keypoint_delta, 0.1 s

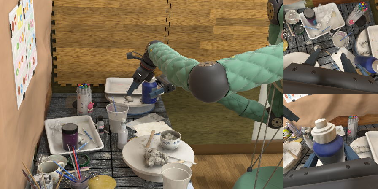R 62 750 1733, -87 31 -39, -41 0 91, 72. L -10 661 1547, -42 89 17, 34 -2 94, 66. Camera 1365, 2 41 91, 100 -4 0

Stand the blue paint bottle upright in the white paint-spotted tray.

R484488542484498523503497509 L500500499498499501498498501
